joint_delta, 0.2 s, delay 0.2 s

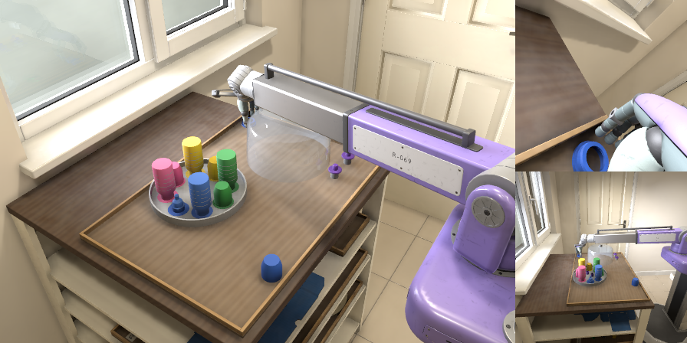R joints 17 83 315 -33 -58 54, 869 -332 32, -2 -5 -100, 49 -87 4, 50, tips 15 15 122, 21 80 123, 4 80 123, -12 80 120, -27 82 106. Torso joints 688. Base. Camera 37 760 856, 47 -64 -61, -82 -57 -3

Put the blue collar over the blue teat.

R500494501498505503493t500505500i500495500m500495500r500495500l500495501 B500500500
